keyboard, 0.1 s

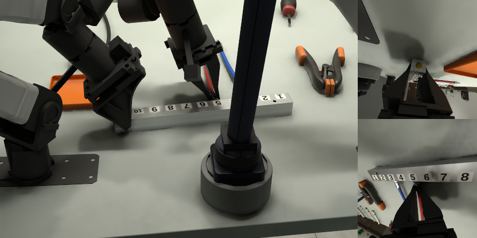R 54 557 862, 33 94 7, -93 34 -17, 10. L -96 561 800, 61 78 11, -17 -1 99, 30. Camera 578, 0 58 82, 100 1 0

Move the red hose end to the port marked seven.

R> d1 k1 j7 x10 L> x10
